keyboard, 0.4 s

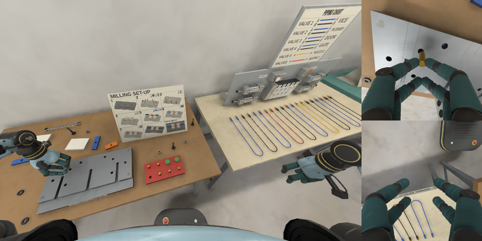R 450 506 140, 0 100 0, -100 0 0, 40, tips 19 -28 131, 19 28 131, -19 28 131, -19 -28 131. L -554 583 192, 7 99 -12, 86 0 51, 7, tips 19 12 130, 19 -11 131, -19 -6 129, -19 7 129. Base. Head 0 50. Camera 668, 0 76 65, 100 0 0

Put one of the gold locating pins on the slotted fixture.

L> a1 f9 s1 x7
